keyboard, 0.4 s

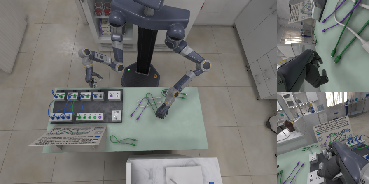R -240 962 422, 67 64 -37, -48 0 -88, 16, tips 17 25 106, 17 69 108, 6 43 74, -10 40 66, -22 39 60. L 251 1173 231, 26 78 -57, 91 -1 41, 11, tips 17 -28 106, 17 -65 108, 6 -43 74, -10 -40 66, -22 -39 60. Base. Camera 1963, 4 93 36, 100 -4 0

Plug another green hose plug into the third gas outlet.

R> x1 L> f30 s4 e2
